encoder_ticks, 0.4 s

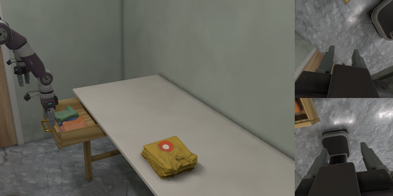R joints -4 27 -3 128 0 28 2, 388 -167 907, 0 0 -100, 2 -100 0, 80. L joints 42 28 17 100 0 34 -92, 356 451 874, 0 0 -100, -78 -63 0, 45. Torso joints 656. Base. Camera 168 -1547 1648, 44 80 -42, 88 -47 3
2008,2353,2011,3505,2053,2369,2069,80,2520,2372,2246,3188,2047,2436,998,45,656,0,0,2048

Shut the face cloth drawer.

2008,2353,2011,3505,2053,2369,2069,80,2480,2330,2276,3247,2047,2366,1003,42,656,0,0,2048
